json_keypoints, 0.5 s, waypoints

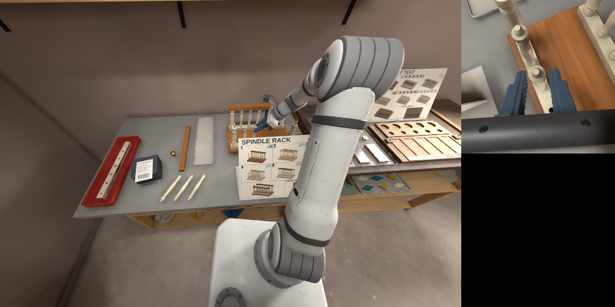R 591 70 173, 10 60 -80, 99 -17 -1, 25. Base. Camera -1 156 706, 62 5 -79, 8 -100 0
{"arm": {"points": [579.3, -2.3, 268.4, 568.7, 73.3, 173.1, 613.0, 65.7, 172.8]}, "base": [0.0, 0.0, 0.000]}

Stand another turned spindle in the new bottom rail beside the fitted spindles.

{"arm": {"points": [579.2, -1.9, 293.1, 566.1, 74.1, 197.7, 615.5, 65.6, 197.4]}}
